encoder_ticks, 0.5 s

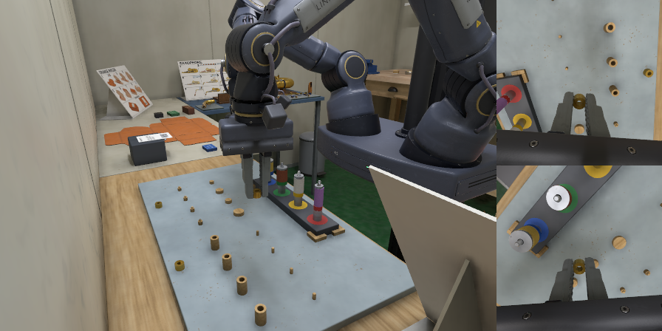R joints 8 56 46 94 -61 70 -77, 475 -43 913, 0 0 -100, 64 77 0, 14. L joints -29 48 -34 81 6 58 77, 548 152 943, 0 0 -100, 97 -25 0, 14. Torso joints 528. Base. Camera 756 577 1174, -39 -85 -37, -90 43 -3
2140,2683,2574,3115,1359,2842,1167,14,1713,2599,1661,2969,2115,2704,2928,14,528,0,0,2048

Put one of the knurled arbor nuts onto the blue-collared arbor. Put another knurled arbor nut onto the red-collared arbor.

2237,2630,2703,3249,1345,2888,676,0,1468,2501,1456,3218,2201,2649,3479,0,528,0,0,2048
